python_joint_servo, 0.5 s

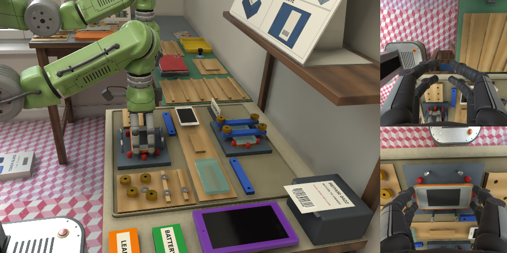R joints -13 -20 65 67 122 146 45, 455 -111 48, 0 0 -100, 0 100 0, 113, tips 18 -64 148, 18 64 148, -18 64 148, -18 -64 148. L joints 3 -16 84 46 117 151 -67, 500 217 121, 0 0 -100, 100 -4 0, 21, tips 19 19 147, 18 -18 146, -18 -18 146, -18 18 146. Torso joints 688. Base. Camera 409 -824 512, 21 83 -52, 98 -21 5
right.servo_j([-0.226, -0.351, 1.135, 1.165, 2.128, 2.542, 0.783])
right.gripper.move(0.113)
right.move_thumb(0.018, -0.064, 0.148)
right.move_index(0.018, 0.064, 0.148)
right.move_middle(-0.018, 0.064, 0.148)
right.move_ring(-0.018, -0.064, 0.148)
left.servo_j([0.047, -0.273, 1.464, 0.803, 2.050, 2.634, -1.178])
left.gripper.move(0.021)
left.move_thumb(0.019, 0.019, 0.147)
left.move_index(0.018, -0.018, 0.146)
left.move_middle(-0.018, -0.018, 0.146)
left.move_ring(-0.018, 0.018, 0.146)
torso.move(0.688)
base.move(0.000, 0.000, 0.000)

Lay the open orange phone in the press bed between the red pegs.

right.servo_j([-0.226, -0.329, 1.088, 1.168, 2.156, 2.510, 0.808])
right.gripper.move(0.098)
right.move_thumb(0.018, -0.049, 0.150)
right.move_index(0.018, 0.042, 0.151)
right.move_middle(-0.018, 0.043, 0.151)
right.move_ring(-0.018, -0.042, 0.150)
